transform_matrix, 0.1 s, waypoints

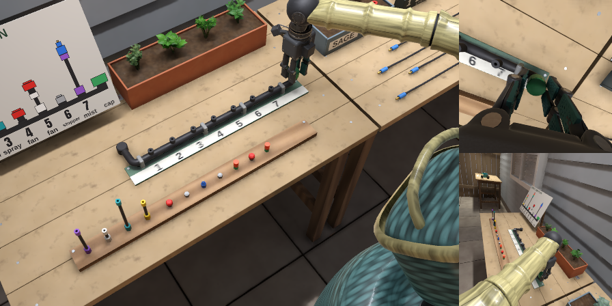R 841 -280 76, 0 0 -100, 27 -96 0, 37. Camera -13 351 1159, 51 -25 -82, -44 -90 0
matrix: 0.962 0.271 0.001 0.841 0.271 -0.962 -0.004 -0.280 0.000 0.004 -1.000 0.076; gripper: 0.037

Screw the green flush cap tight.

matrix: 0.967 0.257 -0.004 0.842 0.257 -0.967 0.001 -0.280 -0.004 -0.002 -1.000 0.076; gripper: 0.002
